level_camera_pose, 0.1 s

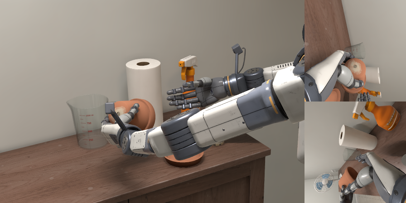R 49 534 1378, -92 -10 -37, -37 53 77, 96, tips 15 -12 123, 21 106 124, 4 106 125, -13 107 122, -28 104 102. L -109 557 1281, 25 -13 96, 83 -49 -28, 72, tips 15 -4 125, 21 -89 126, 4 -94 125, -13 -93 122, -27 -85 110. Camera 1534, -2 38 92, 100 5 0
R512634595408490463463553577096t500500500i500500500m500500500r500500500l500500500 L473639570525487596583451472072t500500500i500500500m500500500r500500500l500500500

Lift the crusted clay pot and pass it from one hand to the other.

R510633594412485455455555570096 L473637570522473594578447466058t502457492i499523498m501515499r501508500l500496499
